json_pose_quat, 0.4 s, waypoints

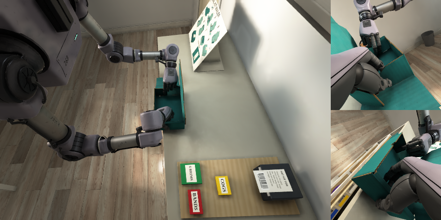R 367 -95 841, 34 -9 -94, 1 100 -9, 37, tips 16 21 125, 23 72 125, 5 73 125, -11 40 66, -27 37 59. L 371 118 830, -18 -28 -94, 5 96 -29, 0, tips 15 -44 124, 21 -56 126, 5 -44 63, -12 -43 56, -28 -41 49. Base. Camera 389 -488 1559, -3 55 -83, 100 -6 -8
{"right": {"position": [0.367, -0.095, 0.841], "rotation": [0.172, -0.002, 0.984, -0.045], "gripper": 0.037, "thumb": [0.016, 0.021, 0.125], "index": [0.023, 0.072, 0.125], "middle": [0.005, 0.073, 0.125], "ring": [-0.011, 0.040, 0.066], "little": [-0.027, 0.037, 0.059]}, "left": {"position": [0.371, 0.118, 0.830], "rotation": [0.084, -0.040, -0.985, 0.144], "gripper": 0.000, "thumb": [0.015, -0.044, 0.124], "index": [0.021, -0.056, 0.126], "middle": [0.005, -0.044, 0.063], "ring": [-0.012, -0.043, 0.056], "little": [-0.028, -0.041, 0.049]}, "base": [0.000, 0.000, 0.000]}

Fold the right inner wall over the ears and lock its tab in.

{"right": {"position": [0.362, -0.103, 0.838], "rotation": [0.174, 0.017, 0.984, -0.016], "gripper": 0.034, "thumb": [0.015, 0.022, 0.124], "index": [0.023, 0.074, 0.126], "middle": [0.005, 0.068, 0.125], "ring": [-0.012, 0.040, 0.065]}, "left": {"position": [0.364, 0.119, 0.818], "rotation": [0.104, -0.036, -0.983, 0.146], "gripper": 0.001, "thumb": [0.018, -0.062, 0.116], "index": [0.020, -0.035, 0.117], "middle": [0.005, -0.045, 0.063], "little": [-0.028, -0.041, 0.051]}}
